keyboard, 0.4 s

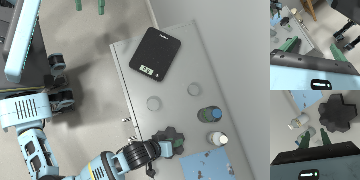R 145 844 -55, 71 68 17, -69 72 2, 36. L -179 739 437, -4 63 -78, -81 44 39, 110. Camera 942, -1 99 17, 100 1 0

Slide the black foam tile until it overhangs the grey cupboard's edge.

R> d23 f9 s1 k5 q2 l3
